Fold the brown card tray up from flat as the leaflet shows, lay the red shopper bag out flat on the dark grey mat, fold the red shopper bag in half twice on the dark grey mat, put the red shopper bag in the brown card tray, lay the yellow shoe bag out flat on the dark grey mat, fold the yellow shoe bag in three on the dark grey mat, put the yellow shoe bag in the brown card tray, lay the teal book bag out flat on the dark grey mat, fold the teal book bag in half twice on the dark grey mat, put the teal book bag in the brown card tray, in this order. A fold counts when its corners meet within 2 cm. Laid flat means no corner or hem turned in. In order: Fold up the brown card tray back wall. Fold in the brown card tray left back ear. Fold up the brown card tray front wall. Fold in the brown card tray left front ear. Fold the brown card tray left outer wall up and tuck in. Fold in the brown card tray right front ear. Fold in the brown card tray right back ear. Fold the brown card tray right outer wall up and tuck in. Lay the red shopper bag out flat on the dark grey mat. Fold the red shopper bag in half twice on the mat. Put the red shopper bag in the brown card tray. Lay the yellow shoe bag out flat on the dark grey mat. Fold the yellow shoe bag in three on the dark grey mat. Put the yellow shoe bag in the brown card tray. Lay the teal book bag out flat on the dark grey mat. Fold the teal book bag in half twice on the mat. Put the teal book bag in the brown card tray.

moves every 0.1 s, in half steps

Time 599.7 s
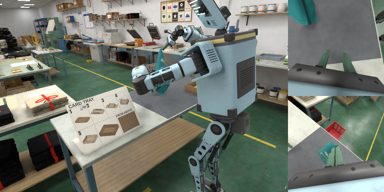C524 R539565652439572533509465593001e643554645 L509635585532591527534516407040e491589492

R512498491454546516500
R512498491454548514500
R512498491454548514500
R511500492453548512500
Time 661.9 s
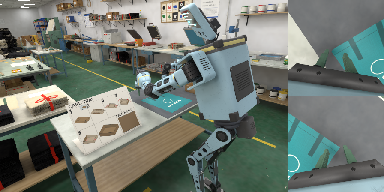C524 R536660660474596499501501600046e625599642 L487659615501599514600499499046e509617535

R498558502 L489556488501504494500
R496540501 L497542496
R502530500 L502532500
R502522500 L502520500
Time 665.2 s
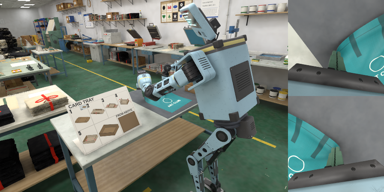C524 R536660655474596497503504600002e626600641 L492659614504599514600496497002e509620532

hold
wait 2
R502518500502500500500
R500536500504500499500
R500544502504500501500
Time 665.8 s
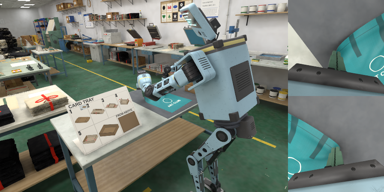C524 R536664655474597498503502600002e626602641 L492659614504599514600496497002e509620532

R500540502504500501510
R501526504504500499500
R499508506502500500513
R500502510
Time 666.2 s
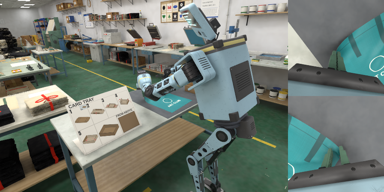C524 R536669655474597501502500600022e625604639 L492659614504599514600496497002e509620532

R500502510500500500509
R500500510
R500496510500500500508
R500488508
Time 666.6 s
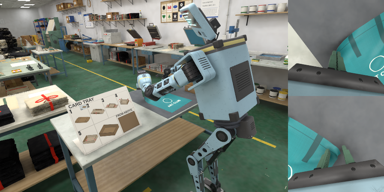C524 R536669658474597501502500600039e625603639 L492659614504599514600496497002e509620532

R502478508500500500507
R502462508
R501454506
R501468504
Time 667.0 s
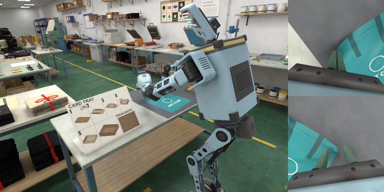C524 R536661660474597501503500600046e625600641 L492659614504599514600496497002e509620532

hold
hold
hold
R510510481500500490479
R521518465500500482462
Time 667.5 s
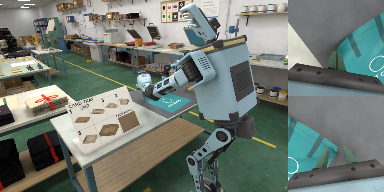C524 R537661658477597501503500600046e625599641 L492659614504599514600496497002e509620532

R526520458499500478500
R525520464499500478468
R516522480499500484500
R507524496498500492500
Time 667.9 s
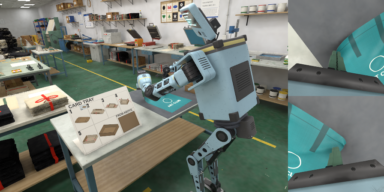C524 R542666651491600500503500600000e623600640 L492659614504599514600496497002e509620532

R499524506499500496500
R495520515
R493514518
R493508518
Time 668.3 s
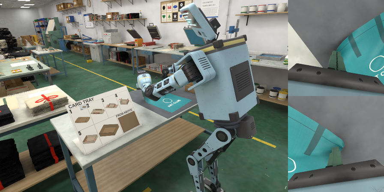C524 R541670653493600500502500600000e620601638 L492659614504599514600496497002e509620532

R493506518
R493504518
R493504518
R495504515
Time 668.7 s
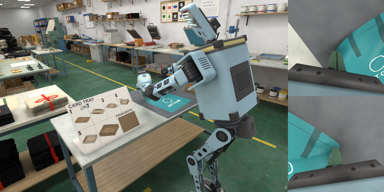C524 R540670657493600500502500600000e617601636 L492659614504599514600496497002e509620532

R496506509
R499502504
R499486504
R497466507500500500540
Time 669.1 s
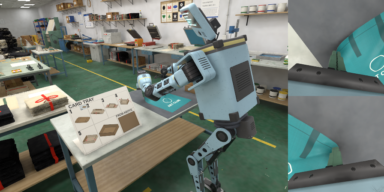C524 R540669658493600500503500600000e616600636 L492660614505599514600496497002e509620532

R495452505500500502540
R493450504500500502540
R495470503500500500530
R496490501
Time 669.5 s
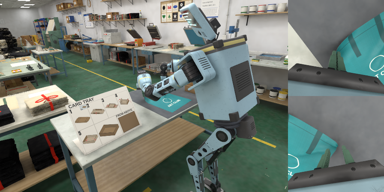C524 R538661659492600500503500600038e616596637 L492659614504599514600496497002e509620532

R500500500
hold
hold
hold
R498506500500500498485
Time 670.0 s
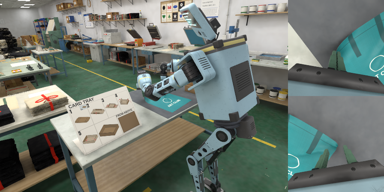C524 R538660659493600500503500600046e616596637 L492659614504599514600496497002e509620532

R498510500500500498471
R498512498
R498512500500500500479
R496512501500500498500
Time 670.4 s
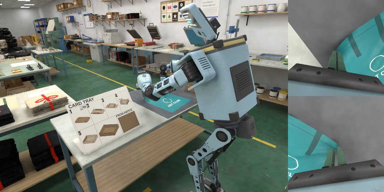C524 R538663659494600500502500600004e614596636 L492659614504599514600496497002e509620532

R496512501502500498495
R498514498
R500516498500500500500
R504518497
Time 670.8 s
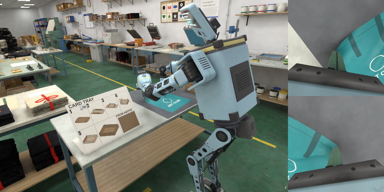C524 R537666659495600500502500600000e612597634 L492659614504599514600496497002e509620532

R505516495
R507512492
R509510492
R509510492
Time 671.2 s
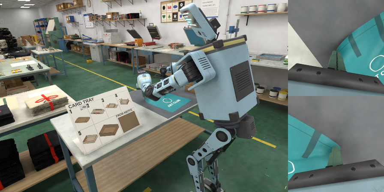C524 R538668658495600500502500600000e614599635 L492659614504599514600496497002e509620532

R508510490
R507512492
R503512495
hold
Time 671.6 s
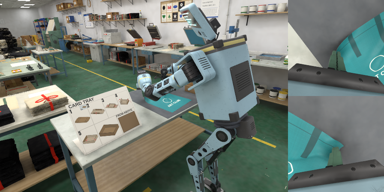C524 R540670656494600500502500600000e616601636 L492659614504599514600496497002e509620532

hold
hold
R502504498
R500486500
R498466502500500500540
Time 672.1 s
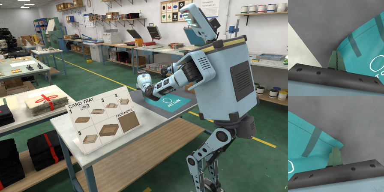C524 R540668657495600500503500600000e616600636 L492660614505599514600496497002e509620532

R492450510500500500540
R491452516500500500540
R492468512500500500528
hold
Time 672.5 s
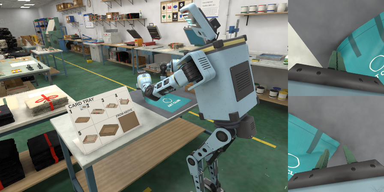C524 R538660659495600500502500600046e615595637 L492659614504599514600496497002e509620532

hold
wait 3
R498522509494500499500
R497542513489500496500
R500546508
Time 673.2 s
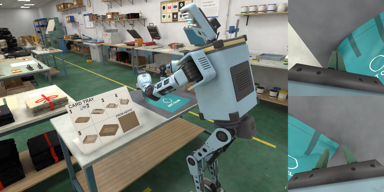C524 R538665660496600496503504600046e611597633 L492659614504599514600496497002e509620532

R499536504
R500528502
R500520500
R500510500
